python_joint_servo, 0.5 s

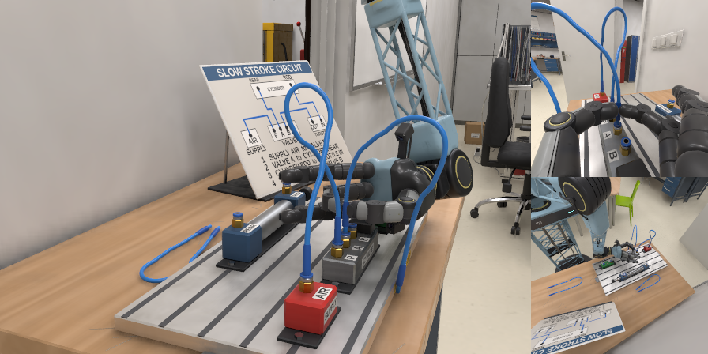R joints -11 72 11 125 -40 -97 72, 594 382 105, 58 81 2, 81 -58 -1, 0, tips 0 -14 158, 30 95 176, 0 10 160, -30 94 176. Torso joints 647. Base. Camera 604 1073 319, 13 -96 -24, -99 -14 0
arm.servo_j([-0.187, 1.258, 0.192, 2.174, -0.697, -1.688, 1.258])
arm.gripper.move(0.000)
arm.move_thumb(0.000, -0.014, 0.158)
arm.move_index(0.030, 0.095, 0.176)
arm.move_middle(0.000, 0.010, 0.160)
arm.move_ring(-0.030, 0.094, 0.176)
torso.move(0.647)
base.move(0.000, 0.000, 0.000)

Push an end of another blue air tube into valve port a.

arm.servo_j([-0.188, 1.289, 0.190, 2.150, -0.702, -1.690, 1.254])
arm.move_thumb(0.000, 0.001, 0.148)
arm.move_middle(0.000, -0.014, 0.144)
